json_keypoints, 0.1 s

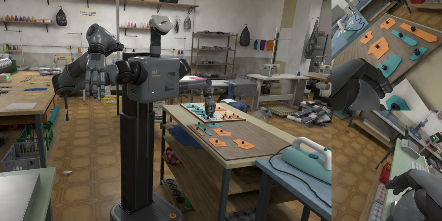R 331 -490 399, 0 0 -100, 82 -57 0, 96, tips 17 -13 122, 29 106 123, 6 107 125, -18 107 121. L 61 532 57, 0 0 -100, -89 45 -1, 30, tips 17 -23 123, 26 -70 124, 6 -70 124, -13 -41 62. Base. Camera 1131 -904 583, -70 65 -28, 67 74 4
{"right": {"points": [330.6, -490.2, 518.8, 283.1, -456.7, 398.8, 378.2, -523.1, 398.8], "thumb": [16.8, -12.7, 121.9], "index": [29.1, 106.0, 123.5], "middle": [5.6, 107.0, 124.6], "ring": [-18.0, 106.8, 121.1]}, "left": {"points": [60.6, 532.1, 176.7, 38.7, 543.2, 56.6, 83.6, 520.3, 56.9], "thumb": [16.9, -23.0, 123.4], "index": [25.6, -69.7, 124.4], "middle": [5.6, -70.0, 124.2], "ring": [-13.3, -41.2, 61.7]}, "base": [0.0, 0.0, 0.000]}

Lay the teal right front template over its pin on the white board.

{"right": {"points": [331.0, -490.6, 518.7, 283.5, -457.1, 398.8, 378.7, -523.5, 398.7]}, "left": {"points": [80.1, 520.3, 192.7, 59.4, 531.3, 72.6, 101.7, 508.1, 72.8], "thumb": [16.9, -24.8, 123.4], "index": [25.4, -68.9, 124.6], "middle": [5.6, -69.4, 124.4], "ring": [-13.3, -40.4, 65.5]}}
